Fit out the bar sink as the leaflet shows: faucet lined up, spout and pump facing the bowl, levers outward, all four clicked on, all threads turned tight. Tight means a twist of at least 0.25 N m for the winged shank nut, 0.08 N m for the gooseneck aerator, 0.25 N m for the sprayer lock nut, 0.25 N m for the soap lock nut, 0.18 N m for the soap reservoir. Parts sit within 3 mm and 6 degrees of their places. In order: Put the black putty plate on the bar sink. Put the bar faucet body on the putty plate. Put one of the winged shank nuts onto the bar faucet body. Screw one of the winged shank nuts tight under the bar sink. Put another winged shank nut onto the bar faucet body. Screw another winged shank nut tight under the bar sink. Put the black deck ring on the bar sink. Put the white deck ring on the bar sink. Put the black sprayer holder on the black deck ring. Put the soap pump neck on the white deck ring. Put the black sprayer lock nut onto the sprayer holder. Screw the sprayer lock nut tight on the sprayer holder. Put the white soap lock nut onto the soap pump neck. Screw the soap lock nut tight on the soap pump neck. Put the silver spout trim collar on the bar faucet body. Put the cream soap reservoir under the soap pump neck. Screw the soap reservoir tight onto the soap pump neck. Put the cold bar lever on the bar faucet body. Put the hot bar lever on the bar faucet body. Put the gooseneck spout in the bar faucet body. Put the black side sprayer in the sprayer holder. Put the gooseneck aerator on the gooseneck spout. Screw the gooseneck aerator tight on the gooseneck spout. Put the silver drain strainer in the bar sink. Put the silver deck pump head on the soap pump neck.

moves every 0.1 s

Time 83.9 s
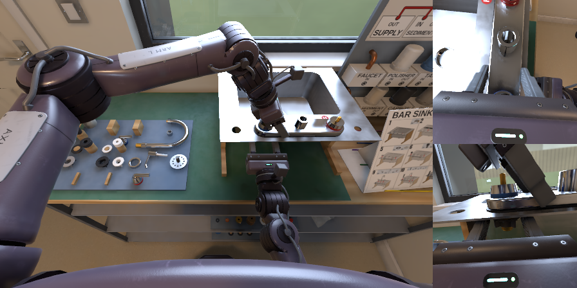C553 R537612345499482598600500501055e558621203 L551606343557582500501500400057e444547310 E500553

R496500518
R497500522
R499499521
R505499513
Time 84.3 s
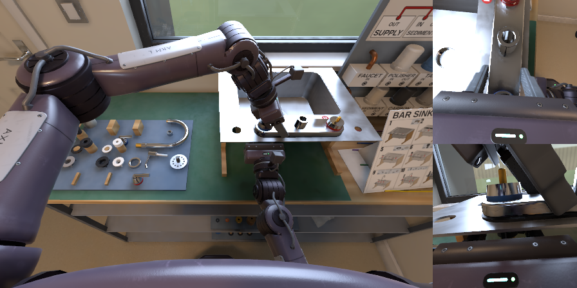C553 R537612354499482598600500501055e556624211 L551606343557582500501500400057e444547310 E500553

R509499502
R507499489
R503499479
R503499475
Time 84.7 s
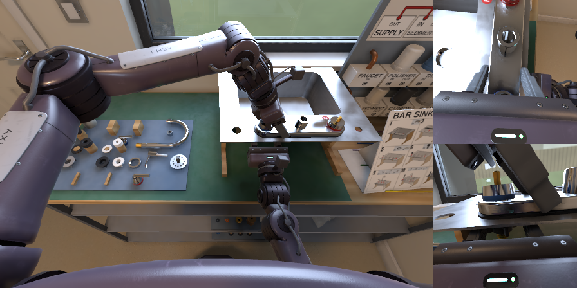C553 R539612349499483598600500501055e558623207 L552606342557582500501500400057e444547310 E500553

R501499476
R499500485
R496500494
hold
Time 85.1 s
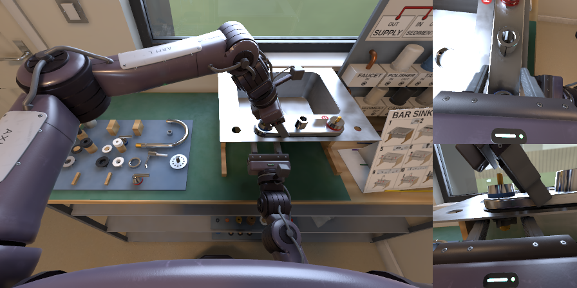C553 R538612344499482598600500501055e559620202 L551606343557582501501500400057e444547310 E500553

hold
hold
R499499498495500500500
R499498497490500500500
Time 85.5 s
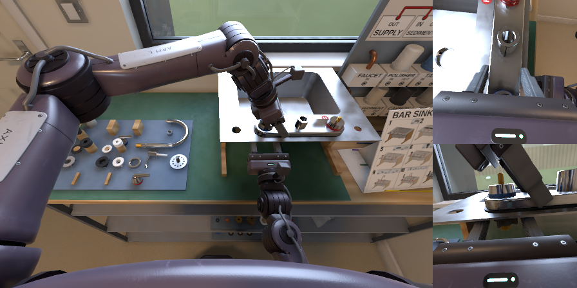C553 R538612344499488599600500501055e558620202 L551606343557582500501500400057e444547310 E500553

R499498497489500500500
R499498497490500500500
R496498498494500500500
R494499500
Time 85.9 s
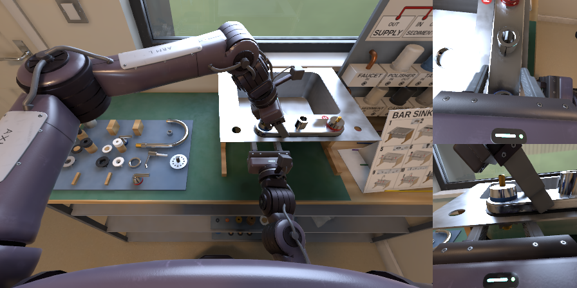C553 R537612343499500600600500501055e556619200 L551606343557582500501500400057e444547310 E500553

R495499507
R498499513
R499499516e493507517
R499499515
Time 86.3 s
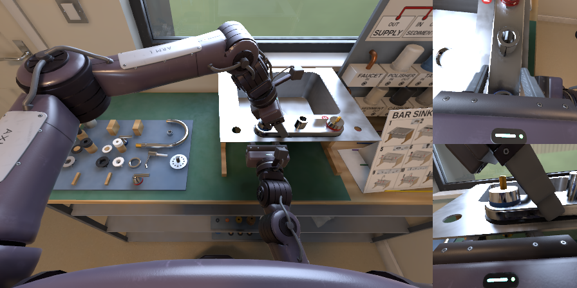C553 R536612349499499600600500501055e554622205 L551606343557582500501500400057e444547310 E500553

R503499509
R508499501
R507499492
R503499485
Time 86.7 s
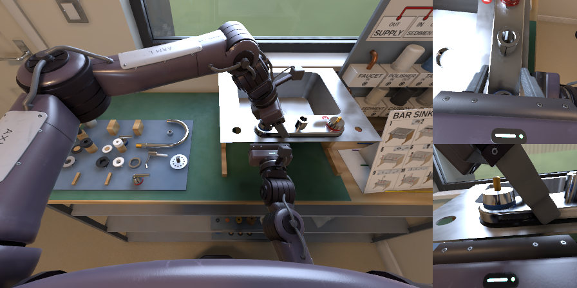C553 R539612349499500600600500501055e556622206 L552606343557582500501500400057e444547309 E500553

R502499481
R501499482
R497499487
R492499495
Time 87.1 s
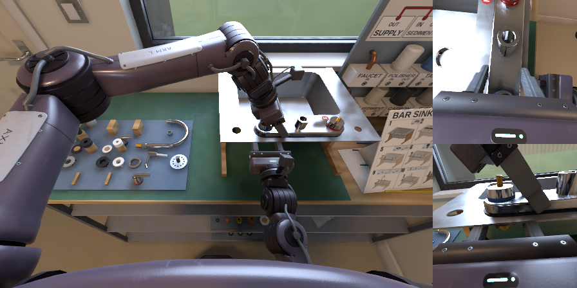C553 R538612343499500600600500501055e556619200 L551606343557582501501500400057e444547310 E500553

R492499506
R496499514
R498499516
R500499515
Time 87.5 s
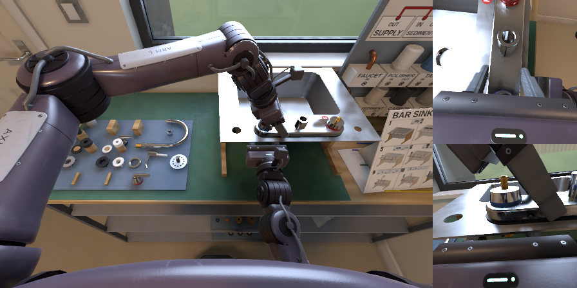C553 R536612349499499600600500501055e554622205 L551606343557582500501500400057e444547310 E500553

R505499509
R508499501
R506499491
R502499484
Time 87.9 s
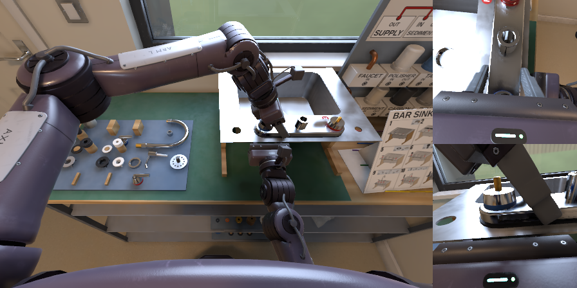C553 R538612349499500600600500501056e555622206 L552606342557582500501500400057e444547309 E500553

R502499481
R501499481
R495499488
R492499496
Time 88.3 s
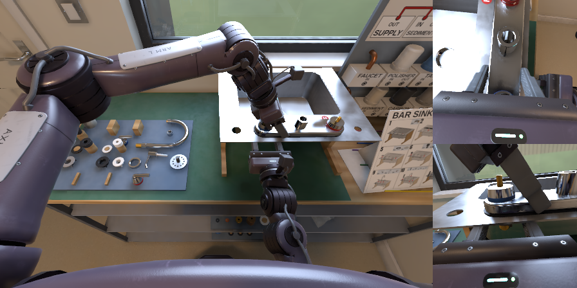C553 R538612343499500600600500501055e556619200 L551606343557582501501500400057e444547310 E500553

R492499506
R496499513
R498499516
R499499515
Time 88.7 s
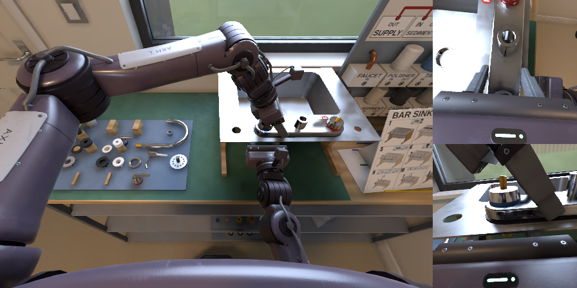C553 R536612349499499600600500501055e554622205 L551606343557582500501500400057e444547310 E500553

R504499509
R508499501
R506499492
R502499485
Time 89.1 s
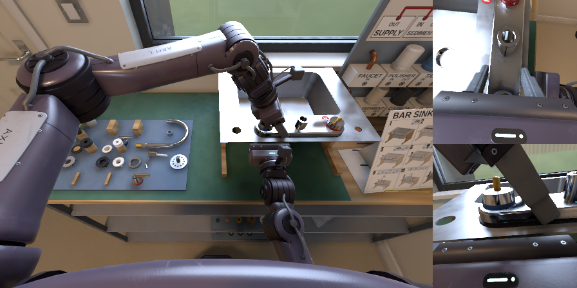C553 R539612349499500600600500501055e556622206 L552606343557582500501500400057e444547309 E500553

R501499481
R501499481
R497499488
R492499496500500500500
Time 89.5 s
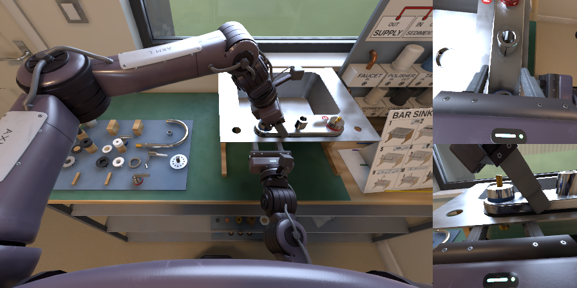C553 R538612343499500600600500501055e556619200 L551606343557582501501500400057e444547310 E500553

R492499506
R495499513
R498499516
R500499515
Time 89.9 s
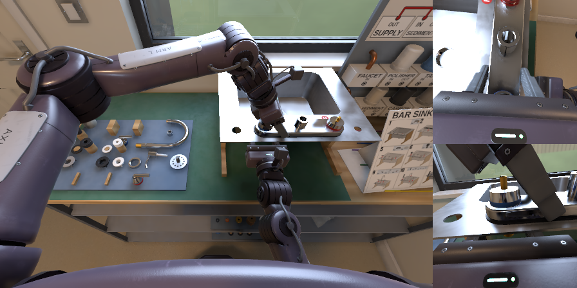C553 R536612349499500600600500501055e554622205 L551606343557582500501500400057e444547310 E500553

R504499509
R508499502
R506499492
R503499484
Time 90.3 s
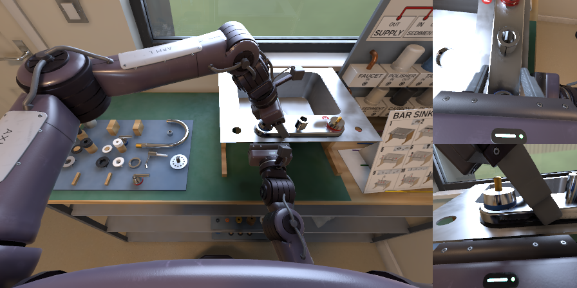C553 R538612349499500600600500501055e556622206 L552606342557582500501500400057e444547309 E500553

R502499481
R501499482
R499499488
R497499494
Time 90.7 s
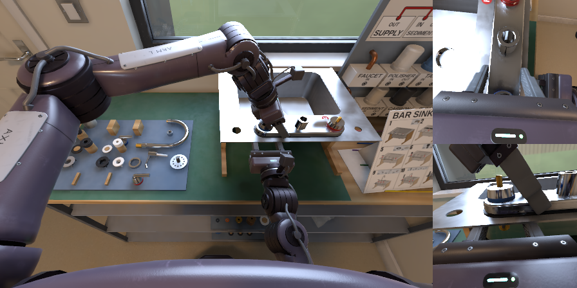C553 R538612343499500600600500501055e557619200 L552606343557582501501500400057e444547310 E500553

hold
hold
R498499499
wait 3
R496499499
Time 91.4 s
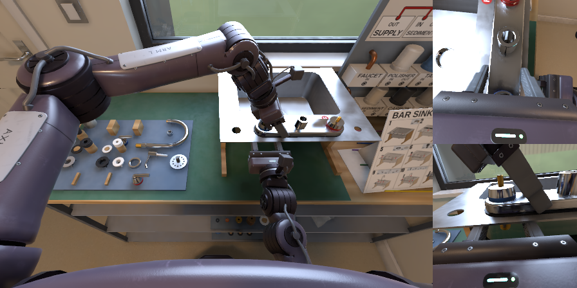C553 R538612343499500600600500501055e556619200 L551606343557582500501500400057e444547310 E500553

R494499500
R495499506
R497499513
R498499516
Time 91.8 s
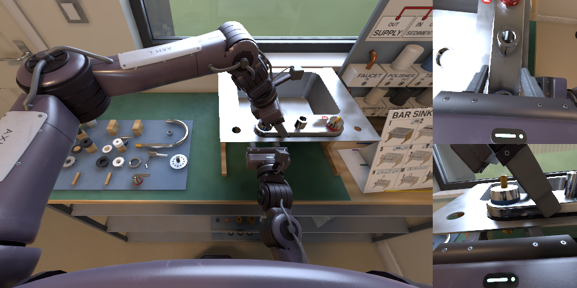C553 R536612347499500600600500501055e555621203 L551606343557582500501500400057e444547310 E500553

R499499515
R504499509
R508499501
R507499492e501498494
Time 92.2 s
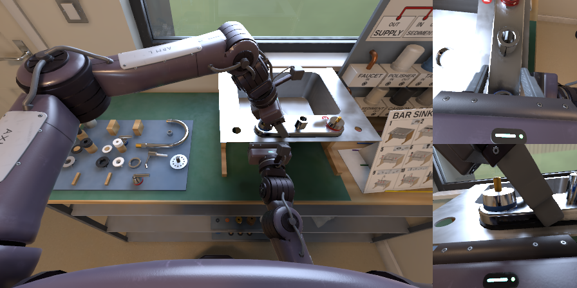C553 R538612350499500600600500501055e555623207 L551606343557582500501500400057e444547310 E500553

R502499485
R502499481
R502499481
R498499488
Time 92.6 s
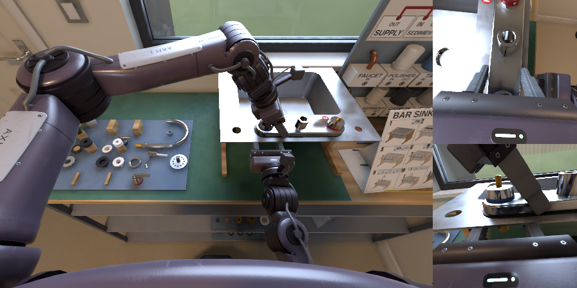C553 R539612343499500600600500501055e556619200 L552606343557582501501500400057e444547310 E500553

R496499495
hold
hold
hold
R496499499
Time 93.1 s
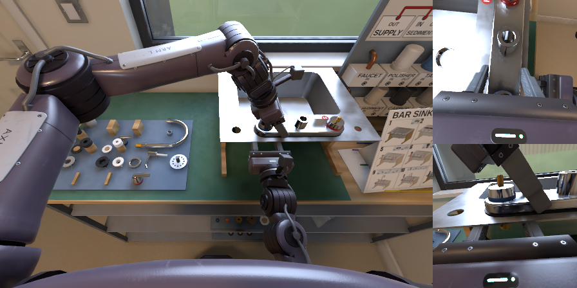C553 R538612343499500600600500501055e555619200 L551606343557582501501500400057e444547310 E500553

R494499500
R495499506
R497499513
R498499517
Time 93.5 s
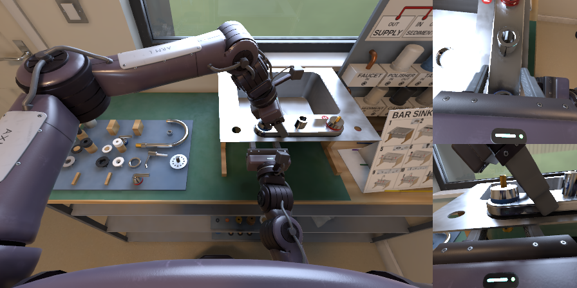C553 R536612345499500600600500501055e554621203 L551606343557582500501500400057e444547310 E500553

R499499516
R504499509
R508499501
R506499492
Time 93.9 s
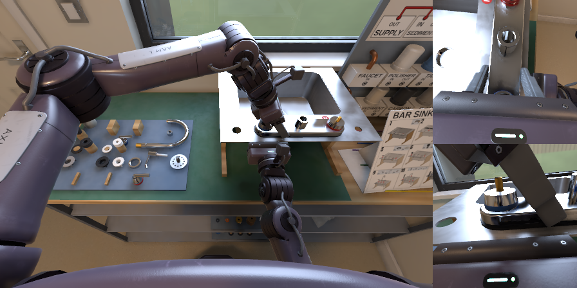C553 R538612350499500600600500501055e554622207 L551606343557582500501500400057e444547310 E500553

R503499485
R501499481
R501499481
R499499488
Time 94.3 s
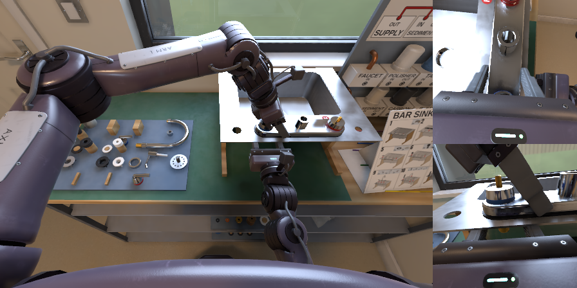C553 R539612344499500600600500501055e556619200 L552606343557582501501500400057e444547310 E500553

R496499495
hold
R497499499
hold
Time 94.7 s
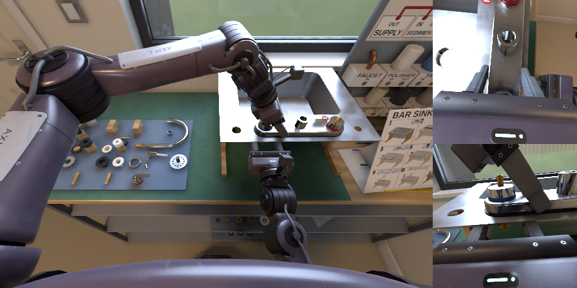C553 R538612343499500600600500501055e555619200 L551606343557582501501500400057e444547310 E500553

hold
hold
Re514503506
Re530505512
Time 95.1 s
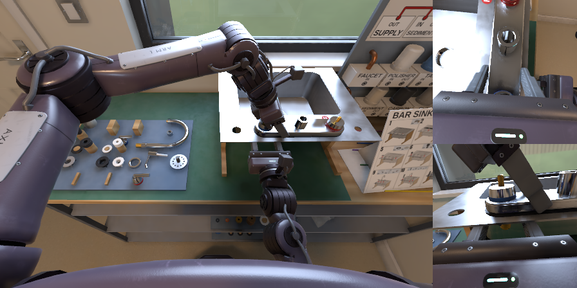C553 R538612343499500600600500501055e558620200 L551606343557582500501500400057e444547310 E500553

Re536505516
Re535504518
Re534503520
Re533501522
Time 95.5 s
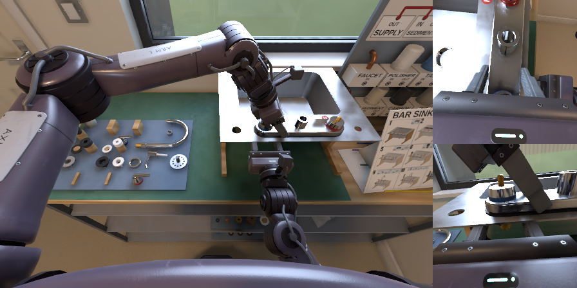C553 R538612343499500600600500501055e574621207 L551606343557582500501500400057e444547310 E500553

Re531499523
Re529498524
Re527497525
R499499502503500500500e518498521
